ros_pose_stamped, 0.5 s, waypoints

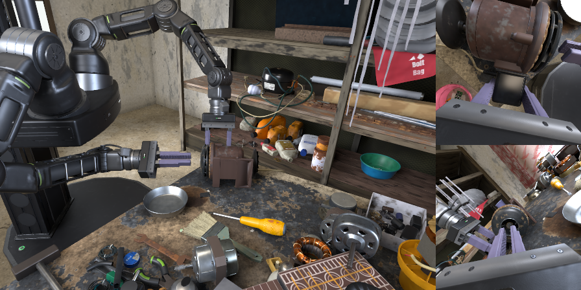R 422 -179 60, 100 -7 1, -6 -85 -52, 13. L 528 -96 29, -3 -26 -96, -99 13 0, 58. Camera 439 -936 496, 9 89 -45, 100 -9 2
right_pose: {position: {x: 0.4215, y: -0.1787, z: 0.0604}, orientation: {x: -0.670, y: 0.213, z: -0.692, w: 0.165}}
right_gripper: {position: 0.0130}
left_pose: {position: {x: 0.5277, y: -0.0957, z: 0.0294}, orientation: {x: 0.654, y: -0.745, z: 0.089, w: 0.100}}
left_gripper: {position: 0.0583}

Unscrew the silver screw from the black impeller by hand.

right_pose: {position: {x: 0.4222, y: -0.1765, z: 0.0564}, orientation: {x: -0.658, y: 0.265, z: -0.679, w: 0.188}}
left_pose: {position: {x: 0.5251, y: -0.0942, z: 0.0296}, orientation: {x: 0.647, y: -0.752, z: 0.080, w: 0.102}}
left_gripper: {position: 0.0481}
